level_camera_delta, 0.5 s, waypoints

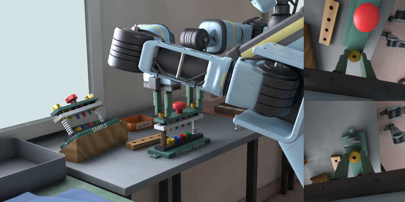R 132 383 1575, 0 100 -2, 73 -1 -68, 27. L 26 381 1461, 1 100 1, 74 0 -67, 27. Base. Camera 518, 0 23 97, 100 2 0

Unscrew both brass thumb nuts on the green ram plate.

R500499500501372503473 L499499499497372499473 B500500500
